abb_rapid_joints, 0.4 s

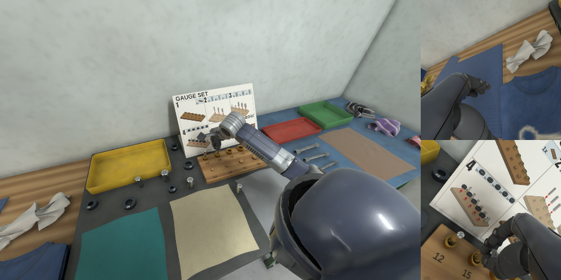R joints 70 58 -74 98 36 -77 30, 527 -373 85, 0 -7 -100, 97 -24 2, 2, tips 15 38 124, 23 50 124, 7 61 126, -10 43 56, -22 42 51. L joints 92 64 -48 114 66 -101 12, 372 441 223, 0 0 -100, -98 -21 0, 96, tips 15 12 123, 21 -106 124, 4 -106 125, -13 -107 122, -28 -104 102. Torso joints 572. Base. Head -34 41. Camera 102 -47 601, 62 -42 -66, -56 -83 0
T_ROB_R: MoveAbsJ [69.6,58.0,-73.8,98.2,36.0,-77.2,30.1], vmax, fine, tool0;
T_ROB_R: g_MoveTo 2.1;
T_ROB_R: Set_thumb [15.3,38.3,123.9];
T_ROB_R: Set_index [23.4,50.1,124.4];
T_ROB_R: Set_middle [7.3,60.8,125.6];
T_ROB_R: Set_ring [-10.3,43.0,56.1];
T_ROB_R: Set_little [-22.0,42.2,51.0];
T_ROB_L: MoveAbsJ [92.0,63.9,-48.0,113.8,65.8,-100.8,12.3], vmax, fine, tool0;
T_ROB_L: g_MoveTo 96.0;
T_ROB_L: Set_thumb [15.1,12.0,123.1];
T_ROB_L: Set_index [21.1,-105.7,124.2];
T_ROB_L: Set_middle [4.0,-106.2,125.3];
T_ROB_L: Set_ring [-12.5,-106.9,121.5];
T_ROB_L: Set_little [-28.1,-104.4,102.2];
Set_torso [572.5];
Set_base [0.0,0.0,0.0];
Set_head [-34.2,41.4];

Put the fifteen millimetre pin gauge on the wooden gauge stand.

T_ROB_R: MoveAbsJ [69.9,57.6,-74.0,97.9,35.8,-76.7,29.7], vmax, fine, tool0;
T_ROB_R: g_MoveTo 0.0;
T_ROB_R: Set_thumb [14.2,54.5,117.7];
T_ROB_R: Set_index [23.4,50.3,124.5];
T_ROB_R: Set_middle [5.6,44.7,117.5];
T_ROB_R: Set_ring [-10.5,42.9,55.8];
T_ROB_R: Set_little [-21.3,41.4,51.4];
Set_base [-0.2,0.2,0.0];
